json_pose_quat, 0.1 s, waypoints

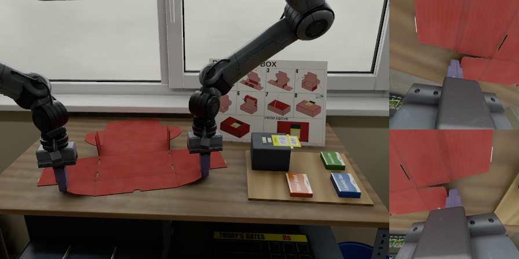R 265 -199 19, 0 0 -100, 1 -100 0, 0. L 262 204 19, 0 0 -100, 1 -100 0, 0. Base. Camera -638 -25 561, 90 -15 -41, -16 -99 -1
{"right": {"position": [0.265, -0.199, 0.019], "rotation": [0.000, 1.000, 0.004, -0.002], "gripper": 0.000}, "left": {"position": [0.262, 0.204, 0.019], "rotation": [0.001, -1.000, -0.005, 0.001], "gripper": 0.000}, "base": [0.000, 0.000, 0.000]}

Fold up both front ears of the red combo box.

{"right": {"position": [0.265, -0.188, 0.024], "rotation": [0.000, 1.000, 0.004, -0.001]}, "left": {"position": [0.262, 0.192, 0.024], "rotation": [-0.002, -1.000, -0.005, 0.000]}}
